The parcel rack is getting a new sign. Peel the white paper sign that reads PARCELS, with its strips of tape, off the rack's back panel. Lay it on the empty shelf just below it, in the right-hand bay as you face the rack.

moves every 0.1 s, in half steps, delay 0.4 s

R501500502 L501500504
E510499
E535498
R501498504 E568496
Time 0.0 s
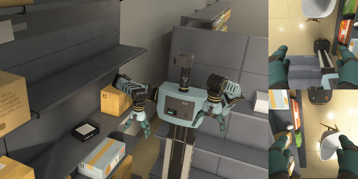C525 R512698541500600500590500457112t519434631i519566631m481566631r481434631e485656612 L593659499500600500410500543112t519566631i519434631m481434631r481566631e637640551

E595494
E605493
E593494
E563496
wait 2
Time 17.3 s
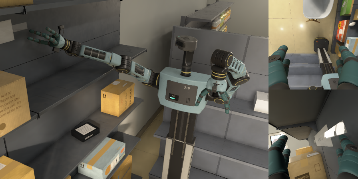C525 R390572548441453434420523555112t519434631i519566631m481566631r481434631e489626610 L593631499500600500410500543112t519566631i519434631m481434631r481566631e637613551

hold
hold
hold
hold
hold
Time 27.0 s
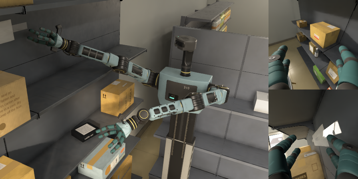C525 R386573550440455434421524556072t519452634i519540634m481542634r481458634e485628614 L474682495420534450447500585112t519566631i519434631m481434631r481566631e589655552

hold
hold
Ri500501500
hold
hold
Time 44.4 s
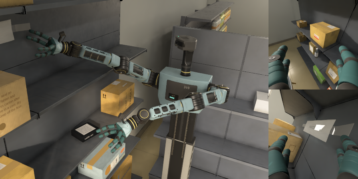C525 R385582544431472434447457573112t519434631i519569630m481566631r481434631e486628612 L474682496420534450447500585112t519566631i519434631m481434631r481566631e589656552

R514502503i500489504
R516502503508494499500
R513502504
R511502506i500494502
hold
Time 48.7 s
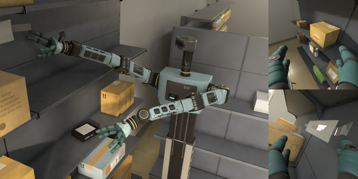C525 R386582542433473431445455571112t519434631i519565632m481566631r481434631e487627611 L474682495420534450447500585112t519566631i519434631m481434631r481566631e589655552

R518494501i500503499
R520492504i500504499
R519490506i500505499
R519490506502498502500
R519492508i500507498
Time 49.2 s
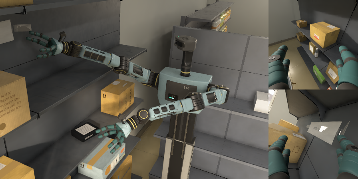C525 R388582539434473429443456570112t519434631i519562632m481566631r481434631e487628611 L473682495420534450447500585112t519566631i519434631m481434631r481566631e589655552

Ri500509497
Ri500511496
Ri500512495
Ri500513495
Ri500513495
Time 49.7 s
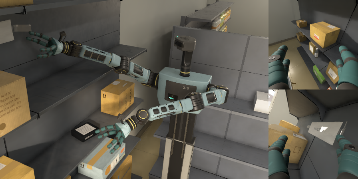C525 R388582539435473429442457570109t519434631i519560633m481566631r481434631e489627610 L473683495420534450447500585112t519566631i519434631m481434631r481566631e589655552

Ri500513494
Ri500513494
Ri500513494
Ri500514494
hold
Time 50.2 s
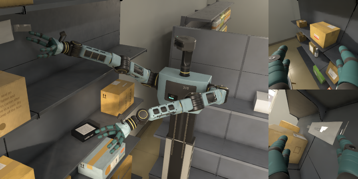C525 R388582539435473429442458570112t519434631i519562633m481566631r481434631e489626610 L473683495420534450447500585112t519566631i519434631m481434631r481566631e589655552

R521494508i500514494
Ri500513494
hold
hold
hold
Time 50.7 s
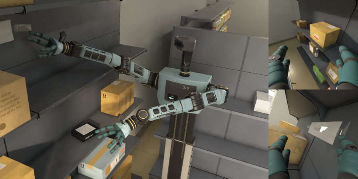C525 R388582539434473430442459570112t519434631i519565632m481566631r481434631e490626610 L473683495420534450447500585112t519566631i519434631m481434631r481566631e589655552

hold
hold
R521492508i500509495
R521492506
R524494504
Ri500509496
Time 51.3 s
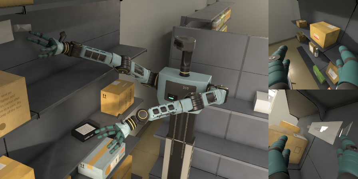C525 R388582539435473429442459570112t519434631i519568631m481566631r481434631e491626609 L473683495420534450447500585112t519566631i519434631m481434631r481566631e589655552

Ri500508496
R519494508
Ri500507497
hold
hold
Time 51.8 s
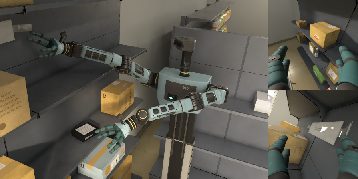C525 R389582539435473429442459570112t519434631i519568630m481566631r481434631e492625609 L473683495420534450447500585112t519566631i519434631m481434631r481566631e589655552

R517496505
R520496502505498505500i500507497
R523496498
R525496496505498505500
R527496495505498505500
R527498495505498505500
R527496495505498505500i500505498
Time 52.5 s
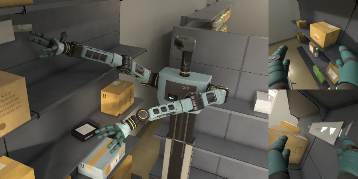C525 R389582538435473429442458569112t519434631i519567631m481566631r481434631e492625608 L473683495420534450447500585112t519566631i519434631m481434631r481566631e589655552

R525496496505498505500
R523496498
R520496500
R518496501i500504498
hold
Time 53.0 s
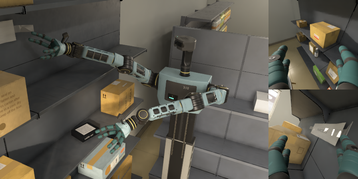C525 R392583536436473428441457568112t519434631i519568630m481566631r481434631e494625607 L473683495420534450447500585112t519566631i519434631m481434631r481566631e589655552

hold
Ri500504498
hold
hold
hold
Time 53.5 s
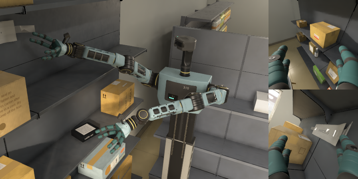C525 R394583535437473427441456567112t519434631i519567631m481566631r481434631e495624606 L473683495420534450447500585112t519566631i519434631m481434631r481566631e589655552

R513496506i500504499
R515494507
Ri500503499
hold
hold
hold
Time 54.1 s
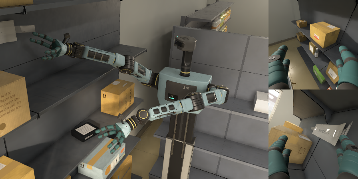C525 R394583535437474427441455567112t519434631i519567631m481566631r481434631e495624606 L473683495420534450447500585112t519566631i519434631m481434631r481566631e589655552

hold
hold
R513496504i500505497
R515496505
R517496507
R515494507501500504500
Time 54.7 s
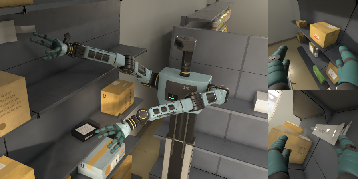C525 R394583535437474427441455567112t519434631i519565632m481566631r481434631e496624606 L473683495420534450447500585112t519566631i519434631m481434631r481566631e589655552

Ri500505498
hold
hold
hold
hold
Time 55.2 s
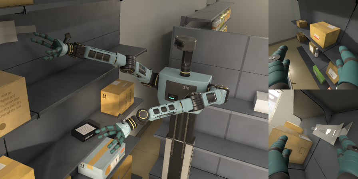C525 R395583535437474427441455567112t519434631i519566631m481566631r481434631e497623605 L473683495420534450447500585112t519566631i519434631m481434631r481566631e589655552

R513496504
R516496503
R518496501
R520496500504498503500
R520496500
R518498499i500505499
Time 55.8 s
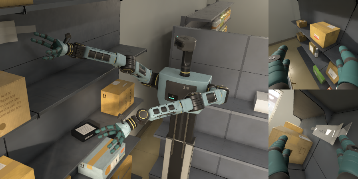C525 R395583535438473427441455567112t519434631i519566631m481566631r481434631e497623605 L473683495420534450447500585112t519566631i519434631m481434631r481566631e589655552

R516498499 L511498506
R514498501
R514496503i500504498
hold
Ri500503498
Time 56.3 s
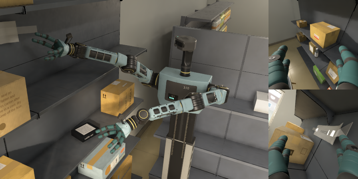C525 R397583534438474426440455566112t519434631i519566631m481566631r481434631e499623604 L473682495420534450447500585112t519566631i519434631m481434631r481566631e589655552

R509496504i500503498
hold
hold
R505500505506506509500
R501504506514512515500i500503499
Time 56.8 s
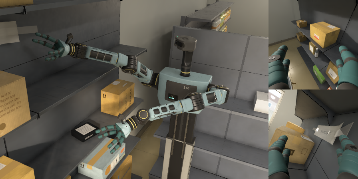C525 R398583534438474426440454566112t519434631i519567631m481566631r481434631e500623604 L473683495420534450447500585112t519566631i519434631m481434631r481566631e589655552

R497506508521516520500e490510500
R494508511526518523500i500503499
R493508515530520524500
R489512516532520524500i500501499
R489512516532522524500
R487510516534522525500
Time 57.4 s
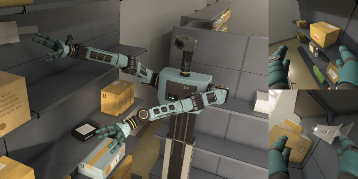C525 R397584534436474427447447566112t519434631i519567631m481566631r481434631e500624603 L473683495420534450447500585112t519566631i519434631m481434631r481566631e589655552

R489508516534522525500i500501500
R490506519534522525500
R490506521532522526500
R490504523532522526500
R490502521530522524500i500499500
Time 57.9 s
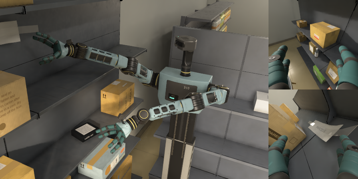C525 R393586537430479432468425557112t519434631i519568630m481566631r481434631e499625602 L474682495420534450447500585112t519566631i519434631m481434631r481566631e589655552

R492500519529520522500i500499500
R497498516520514514500
hold
hold
hold
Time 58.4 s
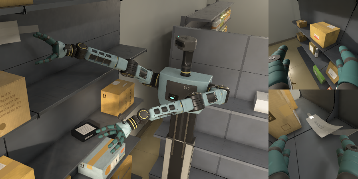C525 R390588540423481439491409540112t519434631i519567631m481566631r481434631e498628600 L474682495420534450447500585112t519566631i519434631m481434631r481566631e589655552

hold
hold
hold
R504500501
hold
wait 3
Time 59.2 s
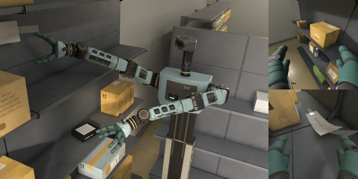C525 R388588542421481442499405532112t519434631i519567631m481566631r481434631e498628600 L474682495420534450447500585112t519566631i519434631m481434631r481566631e589655552

R502498509511506508500
R497496516519512516500
R494494521529518522500
R494492523530520524500
R496490524530522524500e493504503
R496490524528520523500
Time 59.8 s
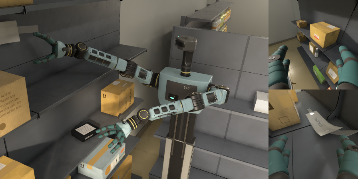C525 R388588542420481442500405531112t519434631i519567630m481566631r481434631e498629600 L474682495420534450447500585112t519566631i519434631m481434631r481566631e589655552

R498490520521516518500
R501490516514510511500
R504494509504504503500
R507496505498498500500
R508498503
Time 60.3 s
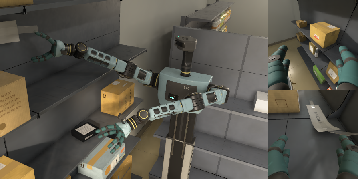C525 R385586546416480450519402509112t519434631i519566631m481566631r481434631e497630600 L474683495420534450447500585112t519566631i519434631m481434631r481566631e589655552

R508498503496498499500
hold
hold
hold
hold
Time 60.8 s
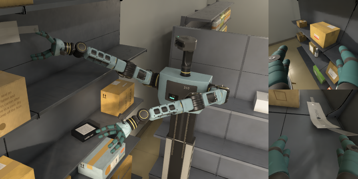C525 R385585547415478452523403503112t519434631i519566631m481566631r481434631e496630601 L474682495420534450447500585112t519566631i519434631m481434631r481566631e589655552

hold
R508498501494496497500t500503501i500495502m500496501r500504501
R509496498487492494500t500510503i500484504m500485504r500515504
R511494494479488490500t500505500i500495500m500495500r500505500
R512492492474484487500t500503499i500498499
R514492490470482484500t500500498i500502497m500502497r500498497
R514492490469482482500t500503499i500499498m500499498r500501498
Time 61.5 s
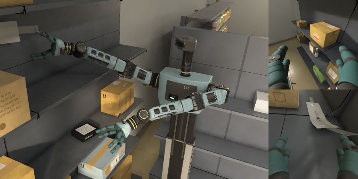C525 R385585547415478451522403506112t519435631i519564632m481564632r481436632e496630601 L474682495420534450447500585112t519566631i519434631m481434631r481566631e589655552

R514492490469482482500t500504500i500497499m500497499r500503499
R514492492469482482500t500505500i500495500m500495500r500505500
R514490492469482482500t500504500i500495500m500495500r500505500
R513490494470482484500t500509501i500486502m500487502r500513502
R513490496470484484500t500504500i500495500m500495500r500505500
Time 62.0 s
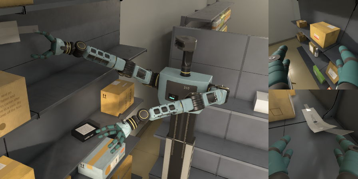C525 R386583544419477446509404527099t519442631i519558631m481558631r481442631e495629603 L474682495420534450447500585112t519566631i519434631m481434631r481566631e589655552

R513490496470484484500t500508501i500488501m500488501r500512501
R513488496469484482500t500519499i500473498m500473498r500527498
R515488497469484482500t500504499i500497499m500497499r500503499
R514488499469482482500t500502499i500498499m500497499r500503499
R512490500469482482500i500509500m500508500r500492500
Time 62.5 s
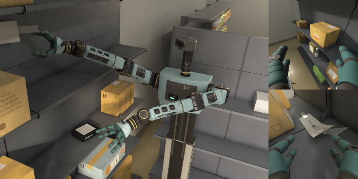C525 R387581542423474441492413548081t519451631i519548632m481549632r481451632e493628605 L474682495420534450447500585112t519566631i519434631m481434631r481566631e589655552

R512490500469484482500m500504500r500496500
R512490500469484482500t500501500i500499500m500499500r500501500
R512490500469484482500t500505500i500491499m500491499r500509499
R512488502469484480500i500496500m500496500r500504500
R511488504469484480500t500508500i500490499m500490499r500510499
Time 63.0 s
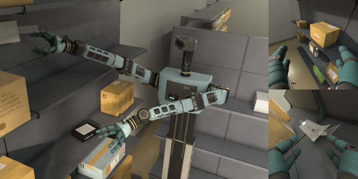C525 R389579541427471438474429565065t519459631i519539631m481540631r481460631e492627607 L474682495420534450447500585112t519566631i519434631m481434631r481566631e589655552

R511488504471484480500t500517497i500477495m500477495r500523495
R511490506471486482500t500503500i500495500m500495500r500505500
R509490506471486482500t500510499i500487498m500487498r500513498
R509490506469486480500t500496502i500509502m500509502r500492502
R509490506469484480500t500500501i500505501m500504501r500496501
